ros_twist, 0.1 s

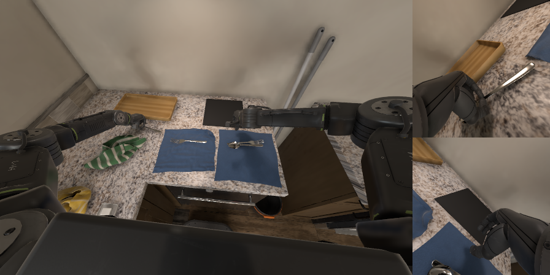R 587 -93 1023, 9 2 -100, 99 10 9, 33, tips 12 16 104, 18 62 105, 3 62 105, -11 63 102, -23 64 92. L 603 421 929, 3 -1 -100, -99 16 -3, 0, tips 15 -31 91, 16 -44 92, 6 -37 54, -8 -35 48, -18 -34 44. Base. Head 6 54. Camera 127 9 1542, 58 6 -81, 10 -100 0

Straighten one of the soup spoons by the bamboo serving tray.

right_twist: {linear: {x: 0.000, y: 0.000, z: 0.000}, angular: {x: 0.00, y: 0.00, z: 0.00}}
right_gripper: {position: 0.034}
right_thumb: {thumb_x: 0.000, thumb_y: 0.000, thumb_z: 0.000}
right_index: {index_x: 0.000, index_y: 0.000, index_z: 0.000}
right_middle: {middle_x: 0.000, middle_y: 0.000, middle_z: 0.000}
right_ring: {ring_x: 0.000, ring_y: 0.000, ring_z: 0.000}
right_little: {little_x: 0.000, little_y: 0.000, little_z: 0.000}
left_twist: {linear: {x: 0.000, y: -0.001, z: -0.006}, angular: {x: 0.00, y: 0.00, z: 0.00}}
left_gripper: {position: 0.000}
left_thumb: {thumb_x: 0.000, thumb_y: 0.016, thumb_z: 0.001}
left_index: {index_x: -0.001, index_y: -0.010, index_z: 0.000}
left_middle: {middle_x: 0.000, middle_y: 0.000, middle_z: 0.000}
left_ring: {ring_x: 0.000, ring_y: 0.011, ring_z: 0.002}
left_little: {little_x: 0.000, little_y: 0.000, little_z: 0.000}
cmd_vel: {linear: {x: 0.000, y: 0.000}, angular: {z: 0.00}}
head: {pan: 0.00, tilt: 0.00}
